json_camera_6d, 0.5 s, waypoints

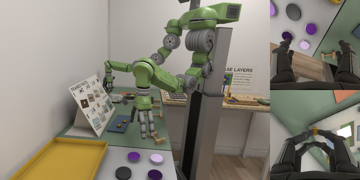R -262 12 1576, -8 98 20, 84 17 -51, 10, tips 19 -11 144, 18 15 145, -18 5 141, -18 -5 141. L 26 161 721, -4 97 25, -32 -25 91, 126, tips 18 74 147, 18 -74 147, -18 -74 147, -18 74 147. Base. Camera 478, 4 -97 -26
{"right": {"position": [-0.262, 0.012, 1.576], "rotation": [0.529, -0.132, 0.838, 0.845, 0.173, -0.506], "gripper": 0.010, "thumb": [0.019, -0.011, 0.144], "index": [0.018, 0.015, 0.145], "middle": [-0.018, 0.005, 0.141], "ring": [-0.018, -0.005, 0.141]}, "left": {"position": [0.026, 0.161, 0.721], "rotation": [-0.946, 0.044, -0.321, -0.322, -0.253, 0.912], "gripper": 0.126, "thumb": [0.018, 0.074, 0.147], "index": [0.018, -0.074, 0.147], "middle": [-0.018, -0.074, 0.147], "ring": [-0.018, 0.074, 0.147]}, "base": [0.000, 0.000, 0.000]}

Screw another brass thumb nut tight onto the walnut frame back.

{"right": {"position": [-0.270, 0.015, 1.594], "rotation": [0.976, 0.157, -0.151, -0.186, 0.243, -0.952], "gripper": 0.000, "thumb": [0.019, 0.006, 0.135], "index": [0.018, -0.016, 0.128], "middle": [-0.018, -0.014, 0.130], "ring": [-0.018, 0.014, 0.130]}, "left": {"position": [0.025, 0.161, 0.721], "rotation": [-0.946, 0.045, -0.321, -0.322, -0.252, 0.913], "gripper": 0.126, "thumb": [0.018, 0.074, 0.147], "index": [0.018, -0.074, 0.147], "middle": [-0.018, -0.074, 0.147], "ring": [-0.018, 0.074, 0.147]}, "base": [0.000, 0.000, 0.000]}
